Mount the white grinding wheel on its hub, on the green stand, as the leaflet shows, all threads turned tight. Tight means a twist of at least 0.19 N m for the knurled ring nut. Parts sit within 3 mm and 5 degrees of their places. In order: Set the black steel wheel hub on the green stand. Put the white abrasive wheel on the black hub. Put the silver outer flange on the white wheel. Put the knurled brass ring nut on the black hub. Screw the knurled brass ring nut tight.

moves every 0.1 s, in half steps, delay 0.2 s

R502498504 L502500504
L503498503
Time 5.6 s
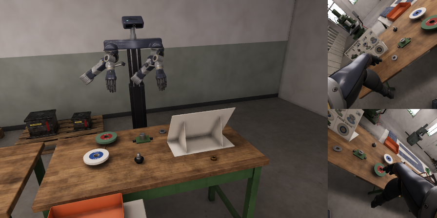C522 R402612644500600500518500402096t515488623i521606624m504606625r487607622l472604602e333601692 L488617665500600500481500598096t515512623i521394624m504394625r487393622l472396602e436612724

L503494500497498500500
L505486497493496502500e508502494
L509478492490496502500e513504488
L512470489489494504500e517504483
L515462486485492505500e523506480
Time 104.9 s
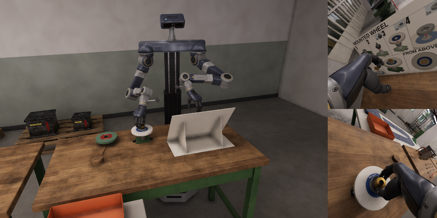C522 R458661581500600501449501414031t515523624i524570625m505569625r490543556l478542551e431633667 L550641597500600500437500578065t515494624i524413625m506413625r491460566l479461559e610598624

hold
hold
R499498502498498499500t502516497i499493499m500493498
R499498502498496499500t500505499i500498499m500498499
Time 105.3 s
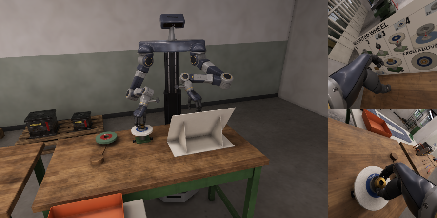C522 R458661581499600501447500415031t515523624i524570625m505569625r490543556l478542551e432633667 L550641597500600500437500578065t515494624i524413625m506413625r491460566l479461559e610598624

R500498500500496500500t500499500i500501500m500501500
R500498500500492500500t500498500i500502500m500502500e489492498
R500498503500468500500t500497500i500504500m500504500e476490516
R500498503500440500500
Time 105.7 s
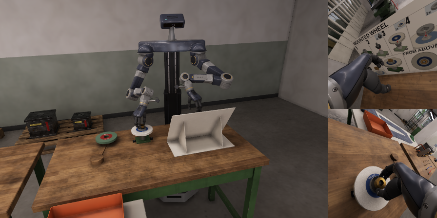C522 R458661581500600500450500413034t515521624i524571625m505570625r490543556l478542551e431632668 L550641597500600500437500578065t515494624i524413625m506413625r491460566l479461559e610597625

R500500503500414500500i500502500e435468528
R500500503500398500500m500502500r500498502l500499502
R499500504501394498500r500498504l501498503
R499500504501396498500m501501500r500498507l501498506
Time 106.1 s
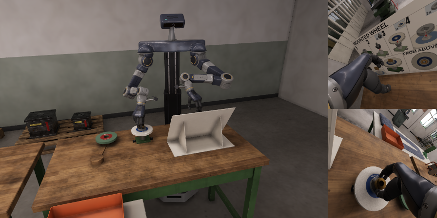C522 R458661581499600500498500400040t515519624i524574625m505573625r490543556l478542551e417625673 L550641597500600500437500578065t515494624i524413625m506413625r491460566l479461559e610598625

R499498502500402497500l500499503
R500496500500404497500i500501500r500500503
R500496500501402498500r500500502l500500502
R503496500500398497500r500500502
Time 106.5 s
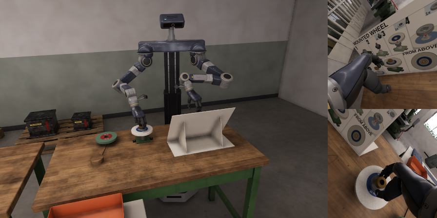C522 R457661581499600501561501421041t515519624i524574625m506574625r490541562l479540556e405613669 L550641597500600500437500578065t515494624i524413625m506413625r491460566l479461559e610598625

R504496501500394497500
R504496501498390499500l501500501
R504498501500388500500r500499501l501500501e541458392
R503498503500390500500
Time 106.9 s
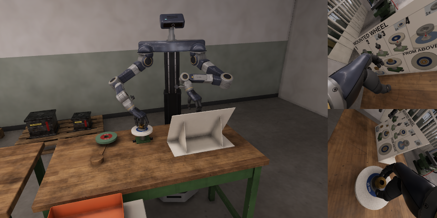C522 R457661581499600500600501495041t515519624i524575625m506575625r490541565l478540558e406603647 L550641597500600500437500578065t515494624i524413625m506413625r491460566l479461559e610598624

R502498501500390500500t500505500i500496500m500495500l500499501
R502498501500390500500e569458412
R500498503500398500500i500496500m500495500
R500498503499412502500t500499500i500496500m500500499
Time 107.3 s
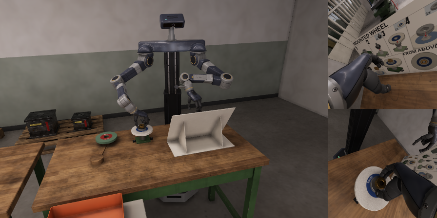C522 R458661581501600500570500571037t515521624i524573625m506572625r490540566l479539559e418594627 L550641597500600500437500578065t515494624i524413625m506413625r491460566l479461559e610597624

R500500503500446503500t500503499i500499500m500497499
R499498502502496501500t500512497i499496499m500494498r500501498l500501498
R497500503500542500500t501516496i499494498m500493498r500500497l501500497e480508517
R497500503499578502500t501515497l501501497
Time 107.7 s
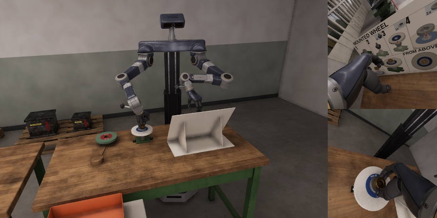C522 R458661581500600500526500596034t515522624i524571625m506571625r490540566l479539559e425591621 L550641597500600500437500578065t515494624i524413625m506413625r491460566l479461559e610597625

R499498504499598502500t502515497i499493499m500492498r500500497l501501497e443526556
R499500504498604499500t503517496m500491497r500500497
R499500504498606499500t504519495i499491498m499490497l500500498e442538585
R500500503500608500500t504520495m499489497r500500497l500500498
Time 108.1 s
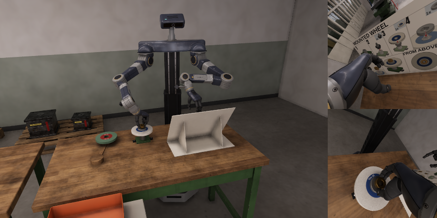C522 R458661581499600500569501572032t514524624i524571625m506570625r490540562l479540556e417595628 L550641597500600500437500578065t515494624i524413625m506413625r491460566l479461559e610597625

R500500503500608500500l500500498e458536596
R500500503498606499500m500490497r500501497l500501498
R500500503498604499500e476530591
R500500503500598500500
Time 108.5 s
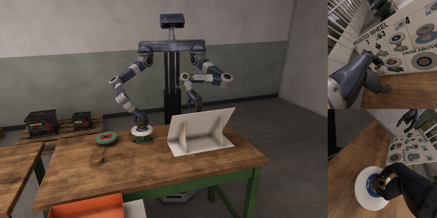C522 R458661581499600500600501492031t515524624i524571625m506570625r490540559l479540553e404605653 L550641597500600500437500578065t515494624i524413625m506413625r491460566l479461559e610597625

R500500503500594500500i499490498r499501499l500501499
R502500504499592502500
R502500504497592500500
R503500503498596499500r500501499
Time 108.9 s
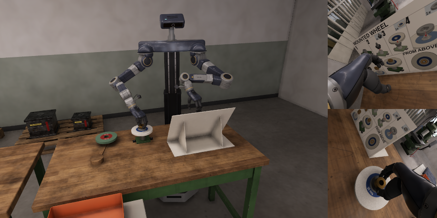C522 R457661581499600501569501428031t515524624i524571625m506570625r490541557l478541552e403610667 L550641597500600500437500578065t515494624i524413625m506413625r491460566l479461559e610598625

R502498501498600499500
R502498501499602502500
R503498500499604502500
R500498500499588502500
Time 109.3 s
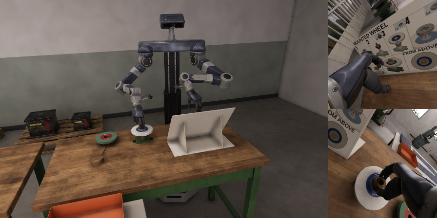C522 R458661581500600501504501400031t515524624i524571625m506570625r490542556l478542551e417625672 L550641597500600500437500578065t515494624i524413625m506413625r491460566l479461559e610598624

R500498500499562502500
R500498500499536502500
hold
hold
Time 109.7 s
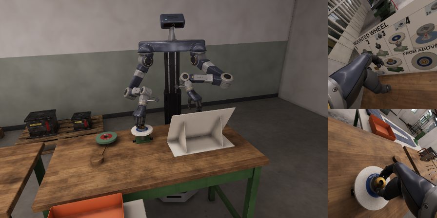C522 R458661581500600501450501413031t515524624i524570625m506569625r490542556l478542551e429632667 L550641597500600500437500578065t515494624i524413625m506413625r491460566l479461559e610598624

R499498502500498500500t503519495i498492498m500492497r500501500
R500498500500496500500t501509498i499497499m500496499
R500498500500496500500t500499500i500501500m500501500r500499500
R499498502500492500500t500498500i501502500m500502500r500499500
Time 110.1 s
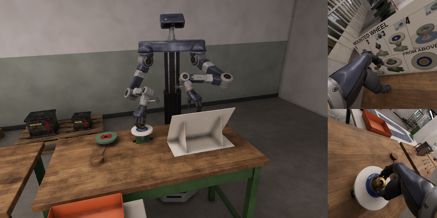C522 R458661581500600501448501415031t515523624i524570625m506569625r490543556l478542551e429632667 L550641597500600500437500578065t515494624i524413625m506413625r491460566l479461559e610598625

R499498502499468502500t500498500i501503500m500503500e474490517
R500498503500440500500t500498500i500503500m500503500
R500500503500414500500i500501500e431460530
R500500503498398499500
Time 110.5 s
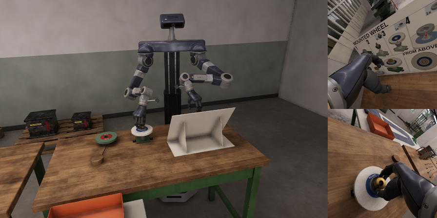C522 R458661581499600501464500407037t515520624i524573625m506572625r490542556l478542551e424629670 L550641597500600500437500578065t515494624i524413625m506413625r491460566l479461559e610597625

R499500504501396498500i500501500m500501500r500499502l500500502
R500500503501400498500m500501500r500499506l500499503
R500498500500404497500m500501500
R500496500500406497500m500501500l501498505
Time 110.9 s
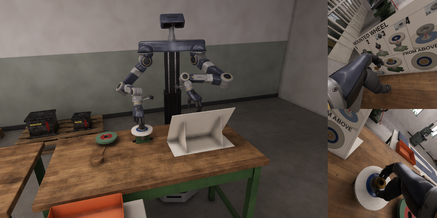C522 R458661581499600501536502407040t515519624i524574625m506574625r490541557l478542552e406614670 L550641597500600500437500578065t515494624i524413625m506413625r491460566l479461559e610597625

R502496501498406499500r500500502l500499503
R502496501500400497500r500500502l500500503
R502496501500396497500r500500502l500500502
R504496501500392497500r500500502
